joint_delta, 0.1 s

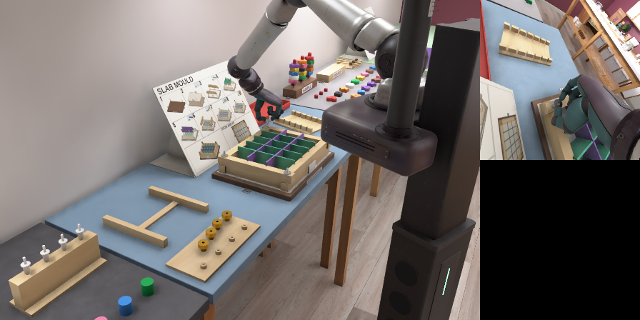R joints -3 68 2 69 142 -67 -40, 593 -65 942, 0 0 -100, -39 -92 0, 8, tips 18 30 107, 18 60 108, 7 45 64, -10 42 57, -22 41 52. Torso joints 860. Base. Camera -552 928 1524, 72 -54 -44, -60 -80 1

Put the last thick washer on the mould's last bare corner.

R506513505491503501496492t500502498i500496498m500500500r500499500l500500500
